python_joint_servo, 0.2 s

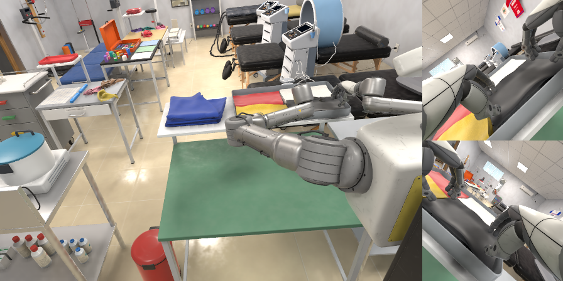R joints 53 49 -58 107 15 -60 69, 760 -155 359, 40 7 -91, 90 14 41, 30, tips 15 27 134, 25 73 135, 7 74 135, -11 74 131. L joints 65 38 -69 98 17 -56 72, 774 16 361, 39 -13 -91, -87 29 -41, 30, tips 15 -27 134, 25 -74 136, 7 -74 135, -11 -74 131. Torso joints 842. Base. Camera -403 500 1028, 82 -1 -57, -8 -99 -10
right.servo_j([0.928, 0.852, -1.013, 1.866, 0.263, -1.053, 1.207])
right.gripper.move(0.030)
right.move_thumb(0.015, 0.027, 0.134)
right.move_index(0.025, 0.073, 0.135)
right.move_middle(0.007, 0.074, 0.135)
right.move_ring(-0.011, 0.074, 0.131)
left.servo_j([1.135, 0.661, -1.206, 1.710, 0.293, -0.981, 1.262])
left.gripper.move(0.030)
left.move_thumb(0.015, -0.027, 0.134)
left.move_index(0.025, -0.074, 0.136)
left.move_middle(0.007, -0.074, 0.135)
left.move_ring(-0.011, -0.074, 0.131)
torso.move(0.842)
base.move(0.000, 0.000, 0.000)

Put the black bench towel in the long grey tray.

right.servo_j([0.934, 0.861, -1.002, 1.893, 0.280, -1.078, 1.201])
right.move_index(0.025, 0.074, 0.135)
right.move_ring(-0.011, 0.075, 0.131)
left.servo_j([1.143, 0.671, -1.203, 1.737, 0.306, -1.002, 1.263])
left.move_index(0.024, -0.074, 0.136)
left.move_ring(-0.011, -0.075, 0.131)
